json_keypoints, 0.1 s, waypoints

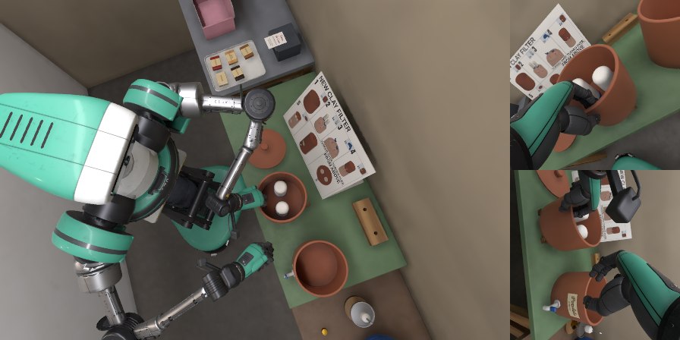R 481 -103 245, 49 -5 -87, 11 99 1, 35, tips 15 22 124, 24 72 126, 6 71 125, -10 40 66, -21 40 60. L 380 60 155, 1 0 -100, -74 -67 -1, 0, tips 14 -47 122, 23 -61 125, 7 -63 125, -10 -43 56, -22 -42 51. Base. Camera 501 -15 1191, -16 19 -97, 93 37 -9
{"right": {"points": [422.0, -97.6, 349.5, 477.9, -130.7, 244.9, 484.1, -76.1, 245.4], "thumb": [15.0, 21.8, 124.5], "index": [23.5, 71.9, 125.6], "middle": [6.4, 71.4, 125.1], "ring": [-9.5, 40.1, 66.1], "little": [-21.2, 39.5, 59.6]}, "left": {"points": [379.4, 59.7, 274.8, 372.9, 52.9, 154.7, 387.8, 66.3, 154.8], "thumb": [13.6, -46.8, 121.7], "index": [23.3, -61.0, 125.0], "middle": [6.8, -62.6, 125.1], "ring": [-10.2, -42.8, 55.8], "little": [-21.9, -41.7, 51.1]}, "base": [0.0, 0.0, 0.000]}

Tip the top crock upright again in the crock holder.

{"right": {"points": [423.1, -97.1, 348.4, 479.3, -130.0, 243.9, 485.7, -75.6, 244.6], "thumb": [14.9, 22.0, 124.5], "index": [23.5, 71.1, 125.6], "ring": [-9.5, 40.1, 66.2], "little": [-21.5, 39.6, 58.0]}, "left": {"points": [380.0, 59.6, 269.5, 371.9, 53.0, 149.5, 386.8, 66.4, 149.5], "thumb": [19.6, -76.3, 103.4], "index": [21.0, -46.4, 119.5], "middle": [5.8, -48.6, 119.1], "ring": [-10.4, -43.1, 55.4], "little": [-21.1, -40.4, 52.5]}, "base": [-0.1, -0.5, 0.000]}
